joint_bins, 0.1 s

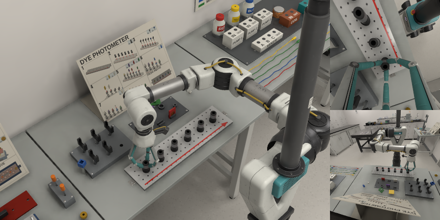R joints 93 4 -87 83 -93 92 132, 478 156 55, -1 0 -100, -60 80 1, 17, tips 0 -14 198, 14 3 199, -11 11 199. Torso joints 268. Base. Camera -278 705 1406, 51 -43 -75, -65 -76 0

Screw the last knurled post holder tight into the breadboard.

128 128 128 128 128 128 128 31 129 128 128 127 129 128 127 126 127 128 128 128 128
